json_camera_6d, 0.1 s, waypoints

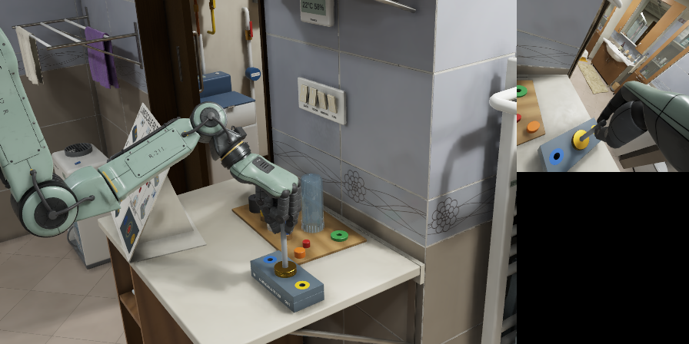R 51 110 1258, 15 92 36, 88 4 -47, 0, tips 18 42 148, 23 66 150, 8 54 76, -14 52 67. Base. Camera 753, -7 -92 -39
{"arm": {"position": [0.051, 0.110, 1.258], "rotation": [0.444, -0.387, 0.809, 0.883, 0.036, -0.467], "gripper": 0.000, "thumb": [0.018, 0.042, 0.148], "index": [0.023, 0.066, 0.150], "middle": [0.008, 0.054, 0.076], "ring": [-0.014, 0.052, 0.067]}, "base": [0.000, 0.000, 0.000]}

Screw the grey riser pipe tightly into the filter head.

{"arm": {"position": [0.052, 0.109, 1.261], "rotation": [0.829, -0.268, 0.490, 0.547, 0.212, -0.810], "gripper": 0.000, "thumb": [0.024, 0.058, 0.143], "index": [0.025, 0.051, 0.144], "middle": [0.008, 0.054, 0.076], "ring": [-0.014, 0.052, 0.067]}, "base": [0.001, 0.000, 0.000]}
